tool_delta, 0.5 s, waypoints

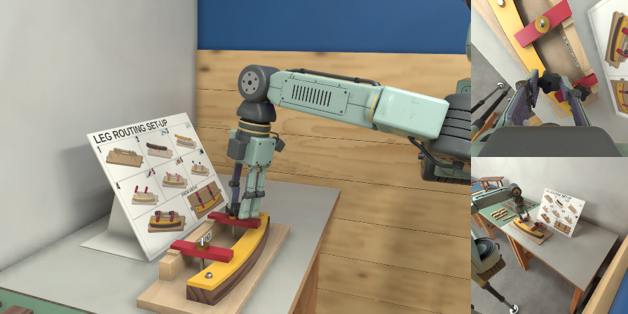R 19 292 804, -13 99 0, -62 -8 78, 39. Base. Camera 424, 1 23 97, 100 -2 0

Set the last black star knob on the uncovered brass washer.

R562492504507494458491 B500500500
